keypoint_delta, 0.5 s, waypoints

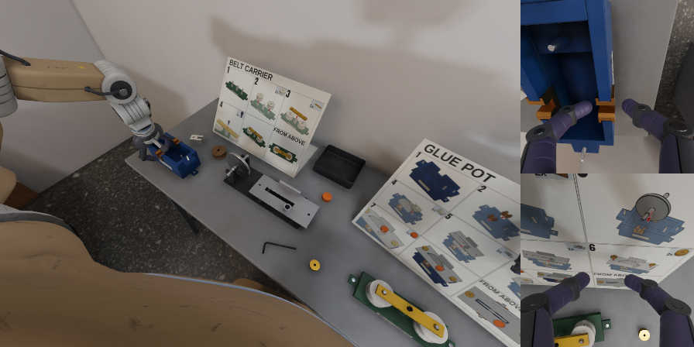R 525 424 65, 25 94 24, 68 0 -73, 39, tips 0 -28 146, 0 28 146. L -360 529 490, -15 96 23, -61 9 -79, 34, tips 0 25 146, 0 -25 146. Base. Head 23 53. Camera 1441, 0 80 60, 100 0 0

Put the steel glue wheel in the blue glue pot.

R500500500497500503503500497t500500499i500500500 L508463498504500505496501496t500496500i500505500 B500500500
